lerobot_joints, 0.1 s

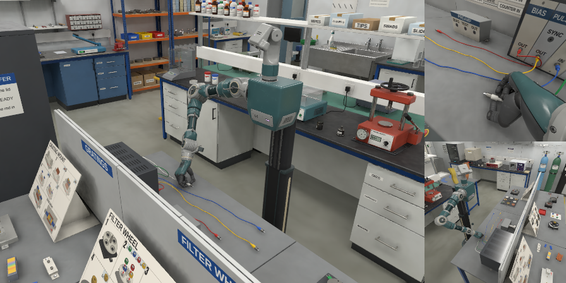R joints 9 75 -62 107 17 -6 73, 353 -234 -4, -7 41 -91, 98 18 1, 11, tips 18 28 106, 17 65 108, 6 44 74, -10 40 66, -22 39 60. Torso joints 844. Base. Camera 1210 961 946, -59 -69 -42, -77 64 1
{"j1.pos": 8.6, "j2.pos": 74.6, "j3.pos": -62.4, "j4.pos": 107.4, "j5.pos": 16.7, "j6.pos": -5.9, "j7.pos": 73.0, "grip.pos": 12, "thumb_x.pos": 17.7, "thumb_y.pos": 28.2, "thumb_z.pos": 105.9, "index_x.pos": 17.4, "index_y.pos": 65.4, "index_z.pos": 107.7, "middle_x.pos": 6.1, "middle_y.pos": 43.6, "middle_z.pos": 73.9, "ring_x.pos": -9.8, "ring_y.pos": 40.1, "ring_z.pos": 66.0, "little_x.pos": -21.5, "little_y.pos": 39.0, "little_z.pos": 59.5, "t1.pos": 843.9, "forward.pos": 0.0, "left.pos": 0.0, "turn_left.pos": 0.0}

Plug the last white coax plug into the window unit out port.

{"j1.pos": 8.3, "j2.pos": 74.1, "j3.pos": -62.4, "j4.pos": 106.6, "j5.pos": 16.5, "j6.pos": -5.5, "j7.pos": 72.9, "grip.pos": 12, "thumb_x.pos": 17.4, "thumb_y.pos": 27.6, "thumb_z.pos": 106.5, "index_x.pos": 17.1, "index_y.pos": 65.8, "index_z.pos": 108.0, "middle_x.pos": 6.0, "middle_y.pos": 43.8, "middle_z.pos": 74.2, "ring_x.pos": -9.8, "ring_y.pos": 40.2, "ring_z.pos": 65.8, "little_x.pos": -21.3, "little_y.pos": 39.0, "little_z.pos": 59.6, "t1.pos": 843.8, "forward.pos": 0.1, "left.pos": 0.0, "turn_left.pos": 0.0}
